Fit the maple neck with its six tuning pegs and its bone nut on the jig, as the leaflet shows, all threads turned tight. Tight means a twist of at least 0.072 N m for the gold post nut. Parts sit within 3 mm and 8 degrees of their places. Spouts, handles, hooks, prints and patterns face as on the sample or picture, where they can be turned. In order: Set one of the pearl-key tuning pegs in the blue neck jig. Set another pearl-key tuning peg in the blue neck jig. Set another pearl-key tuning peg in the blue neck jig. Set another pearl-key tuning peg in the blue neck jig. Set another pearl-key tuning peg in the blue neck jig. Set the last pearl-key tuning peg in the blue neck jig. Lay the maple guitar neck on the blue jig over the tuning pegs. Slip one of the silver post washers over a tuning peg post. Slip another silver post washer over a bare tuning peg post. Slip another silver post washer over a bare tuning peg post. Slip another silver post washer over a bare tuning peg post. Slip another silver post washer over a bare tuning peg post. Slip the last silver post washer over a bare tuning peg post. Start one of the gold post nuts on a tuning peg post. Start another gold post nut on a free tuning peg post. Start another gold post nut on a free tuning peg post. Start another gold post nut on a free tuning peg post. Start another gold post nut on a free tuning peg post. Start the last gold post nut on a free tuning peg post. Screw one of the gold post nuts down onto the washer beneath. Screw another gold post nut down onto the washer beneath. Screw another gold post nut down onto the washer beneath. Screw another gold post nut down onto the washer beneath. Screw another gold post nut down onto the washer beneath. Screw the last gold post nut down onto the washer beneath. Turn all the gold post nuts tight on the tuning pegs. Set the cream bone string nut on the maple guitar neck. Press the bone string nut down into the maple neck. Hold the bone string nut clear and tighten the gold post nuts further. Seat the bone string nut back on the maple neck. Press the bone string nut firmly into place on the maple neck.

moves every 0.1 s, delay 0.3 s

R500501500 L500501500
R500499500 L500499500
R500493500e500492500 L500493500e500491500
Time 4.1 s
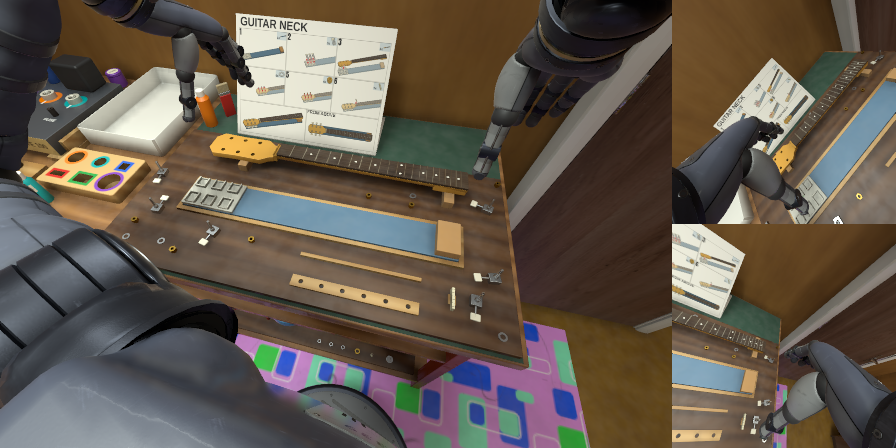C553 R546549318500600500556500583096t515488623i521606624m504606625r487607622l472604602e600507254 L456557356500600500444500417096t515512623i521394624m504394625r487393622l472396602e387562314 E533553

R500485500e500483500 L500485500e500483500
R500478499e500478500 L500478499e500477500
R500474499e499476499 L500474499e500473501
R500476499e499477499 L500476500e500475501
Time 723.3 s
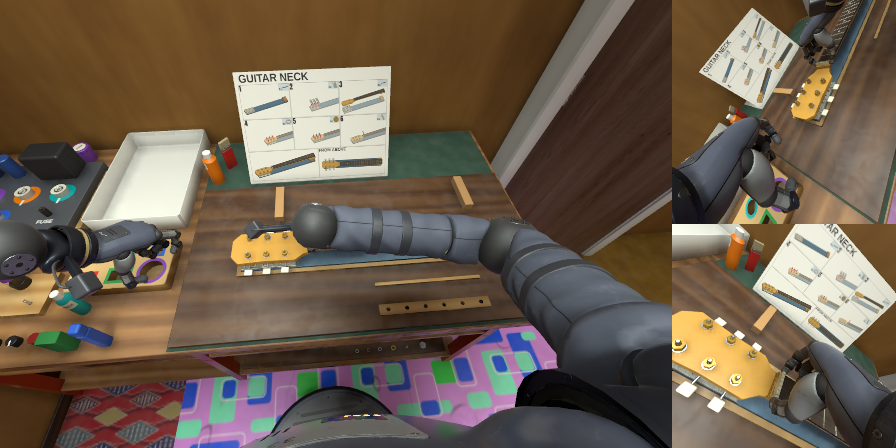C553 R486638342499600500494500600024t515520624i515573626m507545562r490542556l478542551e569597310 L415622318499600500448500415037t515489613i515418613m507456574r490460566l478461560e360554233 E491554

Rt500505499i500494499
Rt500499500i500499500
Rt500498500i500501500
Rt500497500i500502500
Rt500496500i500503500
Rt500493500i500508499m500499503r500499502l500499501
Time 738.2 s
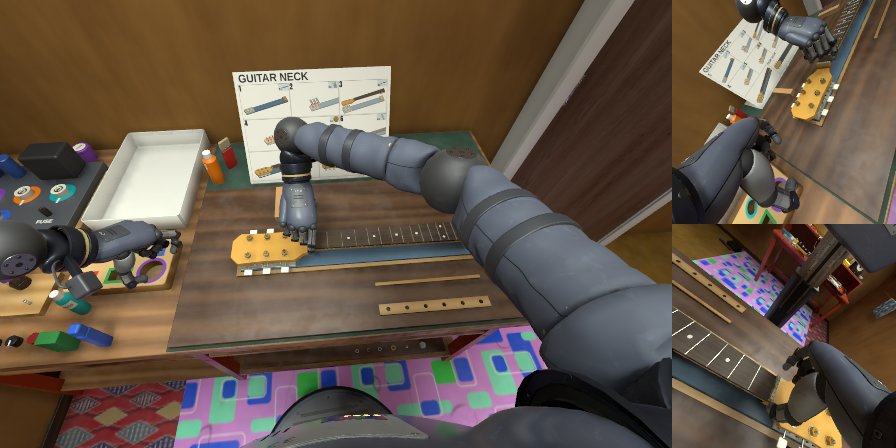C553 R486636341500600500507500400036t515512625i515582625m507543575r490540566l478539560e542574323 L415622318499600500448500415037t515489613i515418613m507456574r490460566l478461560e360554233 E491554

R500502500
hold
hold
Rt500505500i500495500
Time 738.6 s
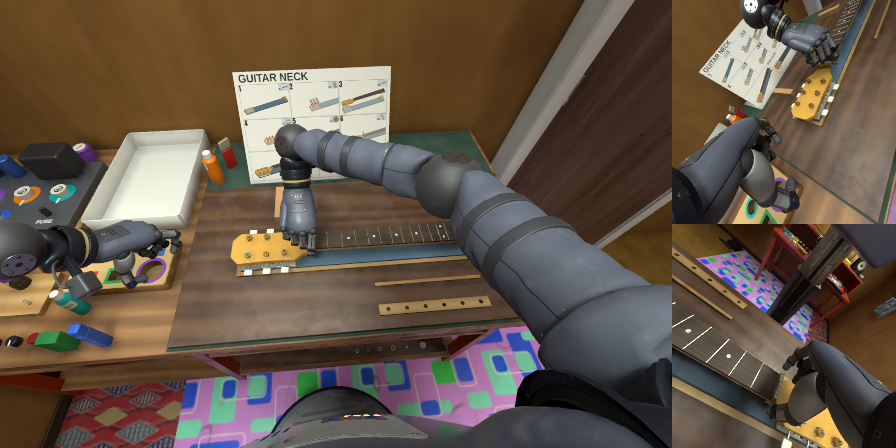C553 R485638341500600500507500400036t515512625i515582625m507543575r490540566l478539560e542575322 L415622318499600500448500415037t515489613i515418613m507456574r490460566l478461560e360554233 E491554

hold
R501501500t500505500i500495500
Rt500504500i500495500
Rt500499500i500495500
Ri500495500
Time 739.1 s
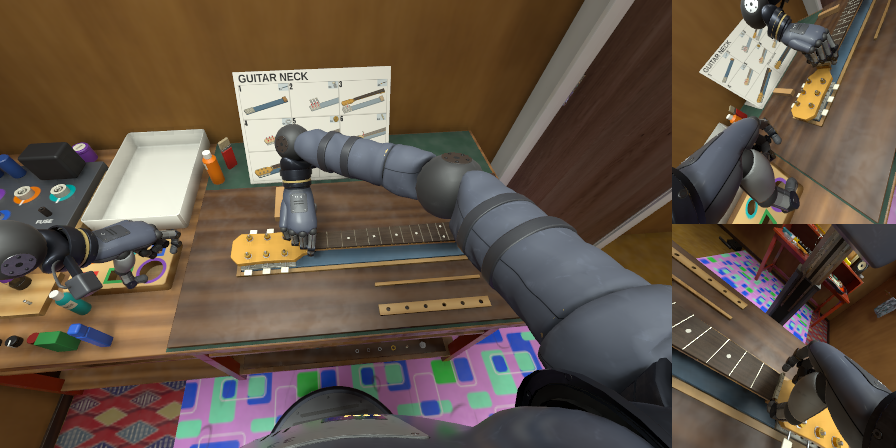C553 R486638341500600500507500400030t515515625i515577625m507543575r490540566l478539560e542575322 L415622318499600500448500415037t515489613i515418613m507456574r490460566l478461560e360554233 E491554

Ri500495500
Ri500495500
Ri500498500
Rt500507499i500497499m500500499
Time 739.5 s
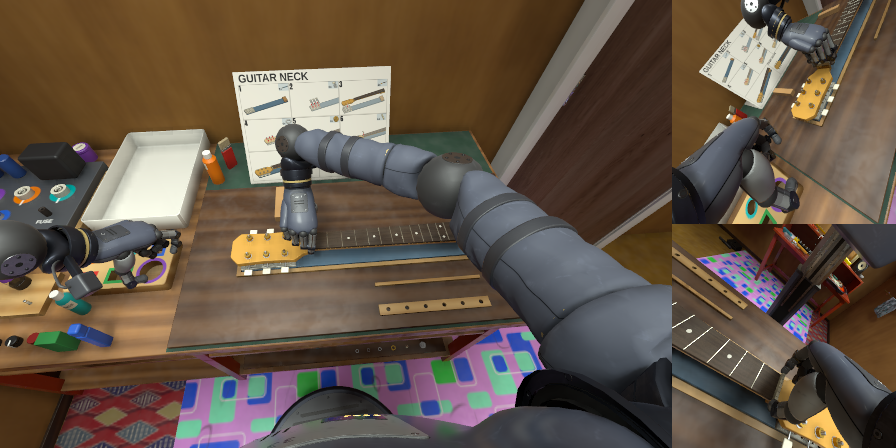C553 R486638341500600500507500400028t515515625i515572625m507543575r490540566l478539560e542575322 L415622318499600500448500415037t515489613i515418613m507456574r490460566l478461560e360554233 E491554

Rt501512498i501493498m500500497r500500497l501500498
Rt501514498i501489497
Rm500500497r500500497l501500497
Ri502488498m500500497r500500497
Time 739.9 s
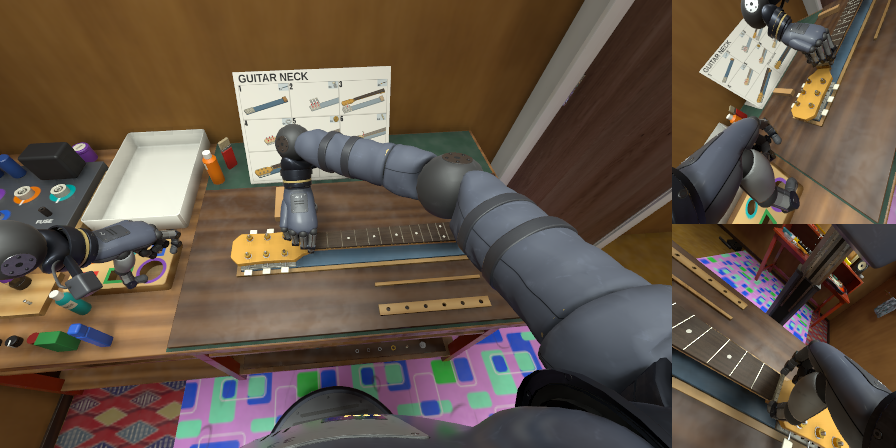C553 R486638341500600500507500400025t515516624i515570625m507543573r490540565l479539559e542575322 L415622318499600500448500415037t515489613i515418613m507456574r490460566l478461560e360554233 E491554

Ri502488498m500500497l501500498
Rm500500497r500500497l500500498
hold
Rm500500497r500501497l500500498
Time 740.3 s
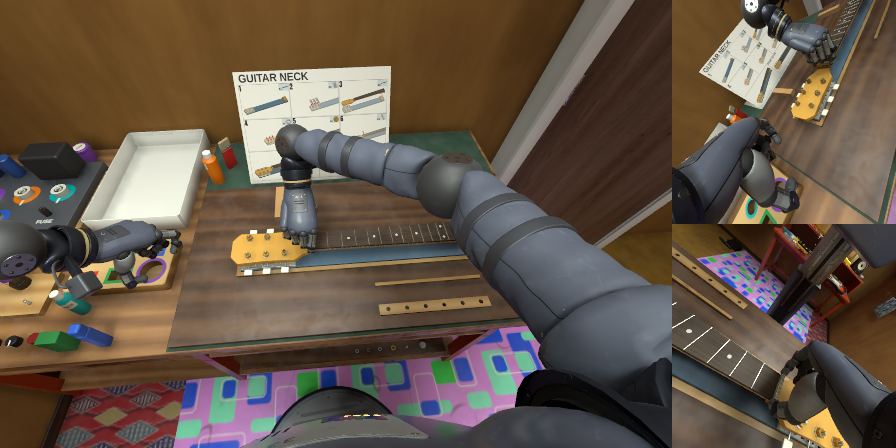C553 R486638341500600500507500400025t515517624i516570625m507543569r490540562l479539556e542575323 L415622318499600500448500415037t515489613i515418613m507456574r490460566l478461560e360554233 E491554

R500498500
R500495500m500500497r500501498l500501498
R500490500500501500500
R500486500500504500500m500501498r500501498l500501498
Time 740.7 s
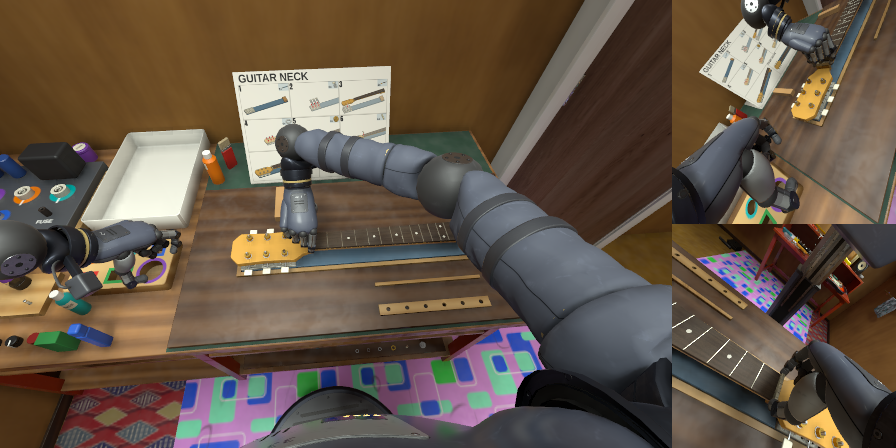C553 R486638341500600500507500400025t515517624i516570625m507543566r490541559l479539554e542575323 L415622318499600500448500415037t515489613i515418613m507456574r490460566l478461560e360554233 E491554

R500487500500511500500
R500493500500522500500
R501498500500531500500m500501499r499501499l500501499e530502502
R501499500500536500500
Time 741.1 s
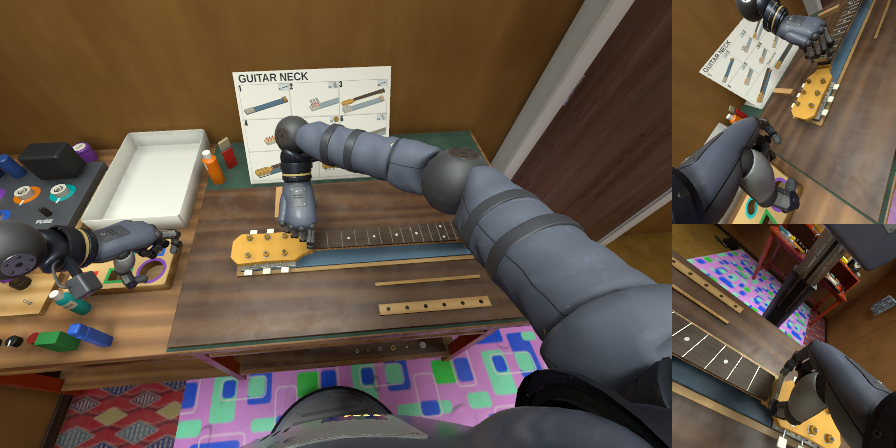C553 R486632341501600500495500400025t515517624i516570625m507544563r490542556l478541551e545573324 L415622318500600500448500415037t515489613i515418613m507456574r490460566l478461560e360554233 E491554

R501499501500537500500
R500499500500537501500
R500499500500537501500
R500498501500538500500e537502493
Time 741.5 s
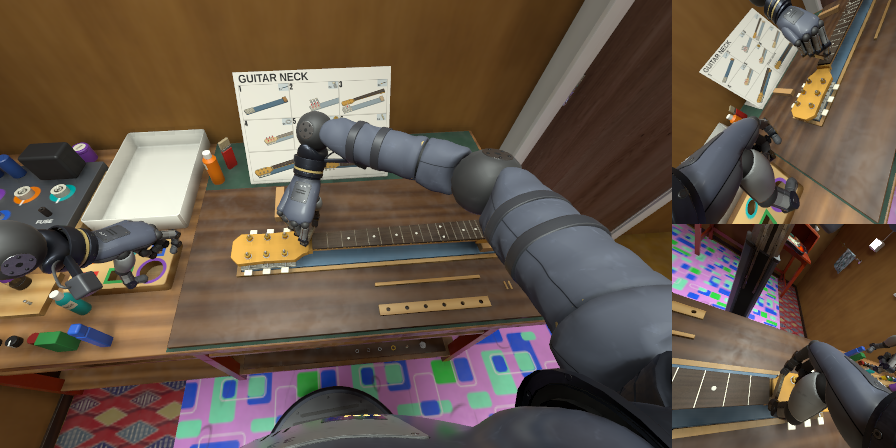C553 R486632342501600500451501413026t515517624i516570625m507545563r490542556l478542551e559575323 L415622318499600500448500415037t515489613i515418613m507456574r490460566l478461560e360554233 E491554

R501499501499538500500
R501499500499537501500
R500499500500537501500e529495493
R500500500500538500500
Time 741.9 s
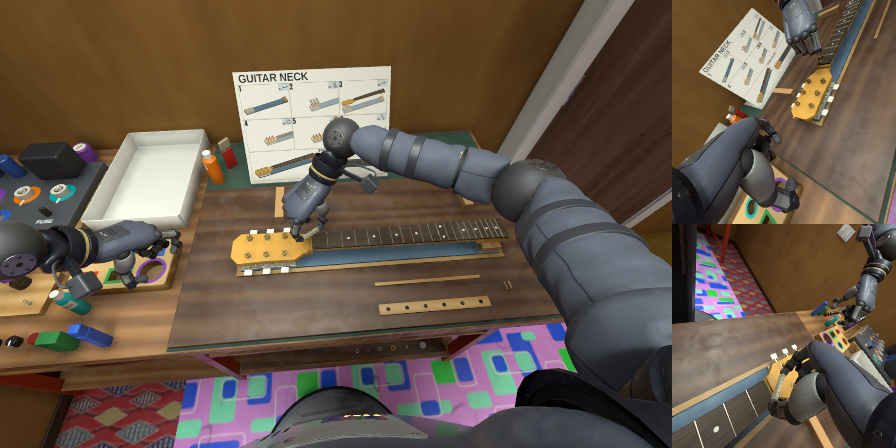C553 R486631342501600500412500452026t515517624i516570625m507545563r490542556l478542551e574577320 L415622318500600500448500415037t515489613i515418613m507456574r490460566l478461560e360554233 E491554

R500502500500538500500
R500503500500537500500
R499503500500537500500
R499504500500538500500
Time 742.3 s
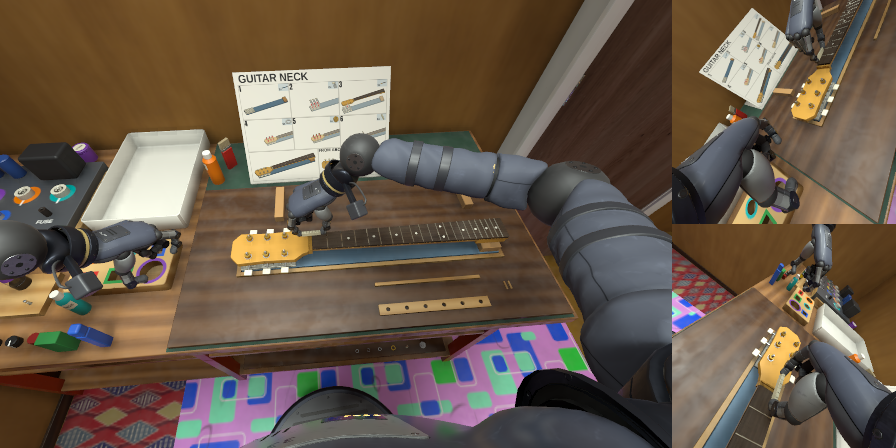C553 R486631342500600500400500505026t515517624i516570625m507545563r490542556l478542551e584575317 L415622318499600500448500415037t515489613i515418613m507456574r490460566l478461560e360554233 E491554

R499504500500538500500
R500504501500538500500
R500504502500539500500
R500504501500539500500
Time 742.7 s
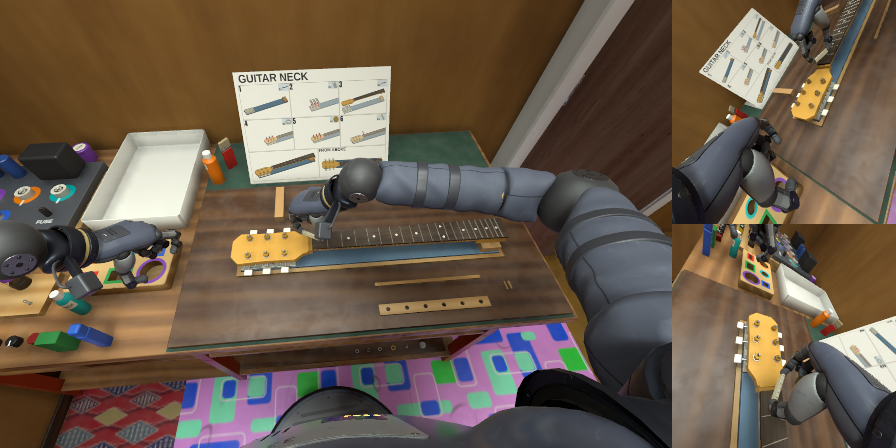C553 R485632342500600499422500562026t515517624i516570625m507545563r490542556l478542551e585579315 L415622318499600500448499415037t515489613i515418613m507456574r490460566l478461560e360554233 E491554

R500504501500537500500
R500504501500536499500e472515500
R500503501500530499500e473511501
R499503500501521499500
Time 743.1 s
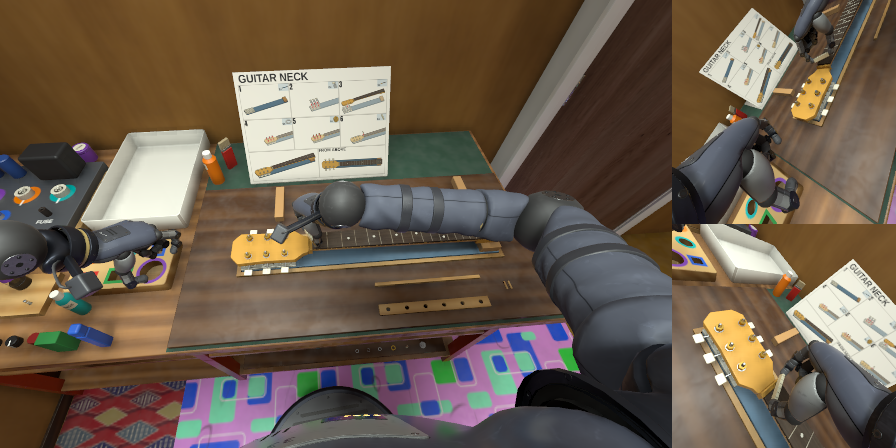C553 R485633342499600499460500592026t515517624i516570625m507545563r490542556l478542551e577588314 L415622318499600500448499415037t515489613i515418613m507456574r490460566l478461560e360554233 E491554

R500503500500512499500
R501502500500505499500
hold
hold
